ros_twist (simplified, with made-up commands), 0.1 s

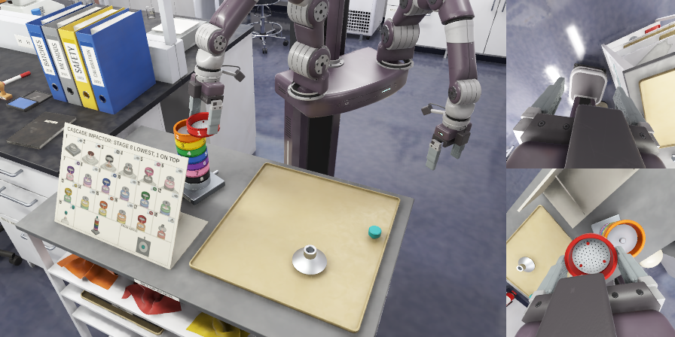R 130 -585 278, 3 -23 -97, -100 -9 0, 90. L 449 35 107, 0 0 -100, 0 -100 0, 94. Base. Camera 1050 -918 877, -70 36 -62, 49 87 -4

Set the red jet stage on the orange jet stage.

right_twist: {linear: {x: -0.195, y: -0.041, z: 0.019}, angular: {x: -0.04, y: -0.01, z: -0.31}}
right_gripper: {position: 0.081}
left_twist: {linear: {x: 0.000, y: 0.000, z: 0.000}, angular: {x: 0.00, y: 0.00, z: 0.00}}
left_gripper: {position: 0.094}
cmd_vel: {linear: {x: 0.000, y: 0.000}, angular: {z: 0.00}}
